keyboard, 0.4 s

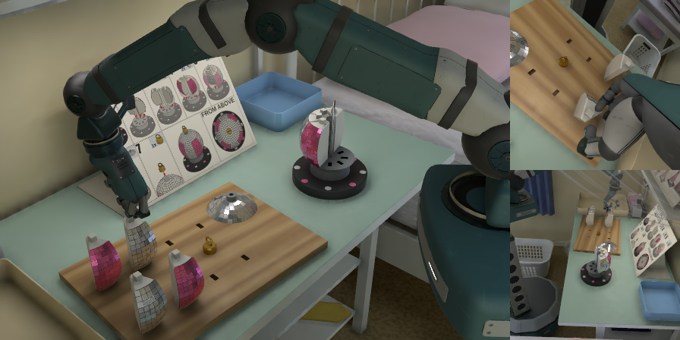R -250 680 931, -29 88 39, 65 48 -60, 16, tips 17 25 106, 17 68 108, 6 44 75. Base. Camera 833, -1 55 84, 100 1 0

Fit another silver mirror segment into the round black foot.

> f2 q1
